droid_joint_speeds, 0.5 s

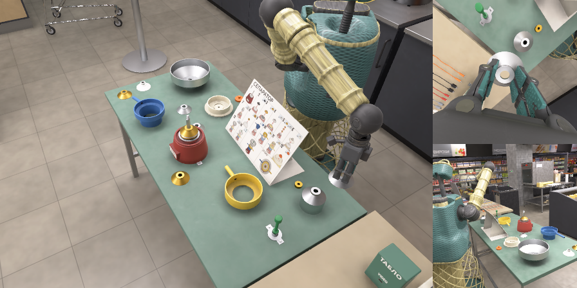R joints 140 14 39 86 -36 -71 -25, 794 -46 337, 0 0 -100, -90 44 0, 35. Torso joints 541. Base. Camera 1569 -358 1192, -70 -10 -71, -15 99 0

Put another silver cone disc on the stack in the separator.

[0.00, 0.00, 0.00, 0.00, 0.00, 0.00, 0.00, 0.75, 0.000, 0.000, 0.000, -0.474]
